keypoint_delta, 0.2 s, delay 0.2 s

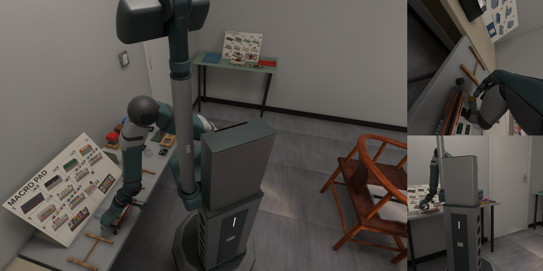R -411 912 461, -34 91 25, -59 1 -80, 4, tips 18 31 106, 18 57 108, 6 43 73. Base. Camera 1691, 0 65 76, 100 -1 0

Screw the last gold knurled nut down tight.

R495498501509504492513504501t502518490i504483487m500500496 B500500500
